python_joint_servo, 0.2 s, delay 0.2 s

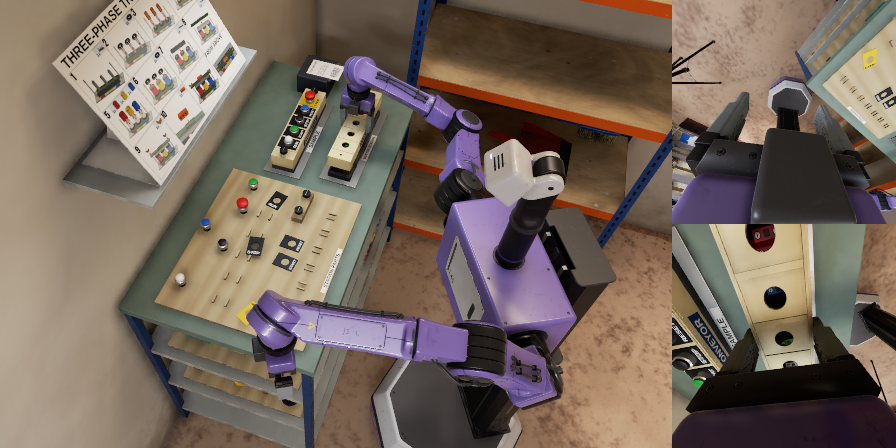R joints 117 120 85 93 -50 -139 -35, 233 -690 96, 0 0 -100, -87 50 0, 72. L joints 148 5 24 61 20 -111 55, 564 160 320, 0 0 -100, 0 -100 0, 94. Torso joints 726. Base. Camera 568 611 1397, -13 -58 -81, -98 18 3
right.servo_j([2.035, 2.089, 1.477, 1.622, -0.866, -2.423, -0.614])
right.gripper.move(0.072)
left.servo_j([2.590, 0.084, 0.424, 1.064, 0.345, -1.939, 0.953])
left.gripper.move(0.094)
torso.move(0.726)
base.move(0.000, 0.000, 0.000)

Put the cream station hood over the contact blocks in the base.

right.servo_j([2.082, 2.121, 1.395, 1.632, -0.953, -2.344, -0.676])
right.gripper.move(0.060)
left.servo_j([2.593, 0.086, 0.423, 1.069, 0.343, -1.936, 0.952])
